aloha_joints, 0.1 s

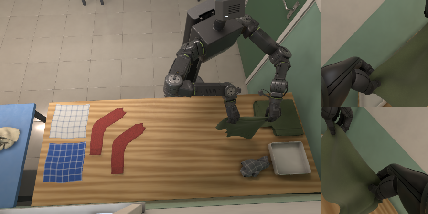R joints 120 56 -114 122 -120 72 -98, 531 -213 1097, 14 -3 -99, 98 -16 14, 0, tips 18 40 101, 17 55 106, 3 51 104, -10 45 101, -23 48 92. L joints 83 15 -67 80 55 -70 32, 632 -40 1097, 12 -7 -99, -86 49 -14, 3, tips 14 -34 103, 17 -51 106, 4 -48 106, -10 -44 102, -24 -44 92. Torso joints 739. Base. Camera 646 -768 2217, -32 20 -92, 52 85 0
[1.445, 0.255, -1.176, 1.392, 0.961, -1.226, 0.565, 0.04, 0.014, -0.034, 0.103, 0.017, -0.051, 0.106, 0.004, -0.048, 0.106, -0.010, -0.044, 0.102, -0.024, -0.044, 0.092, 2.101, 0.972, -1.983, 2.131, -2.091, 1.257, -1.717, 0.01, 0.018, 0.040, 0.101, 0.017, 0.055, 0.106, 0.003, 0.051, 0.104, -0.010, 0.045, 0.101, -0.023, 0.048, 0.092, 0.739, 0.000, 0.000, 0.000]

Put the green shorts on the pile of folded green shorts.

[1.446, 0.254, -1.176, 1.396, 0.958, -1.229, 0.570, 0.00, 0.019, -0.070, 0.079, 0.017, -0.026, 0.094, 0.004, -0.035, 0.099, -0.010, -0.039, 0.100, -0.024, -0.044, 0.092, 2.104, 0.977, -1.982, 2.136, -2.091, 1.258, -1.718, 0.00, 0.019, 0.069, 0.081, 0.017, 0.030, 0.095, 0.004, 0.041, 0.099, -0.010, 0.042, 0.100, -0.023, 0.048, 0.092, 0.739, 0.026, 0.042, -0.002]
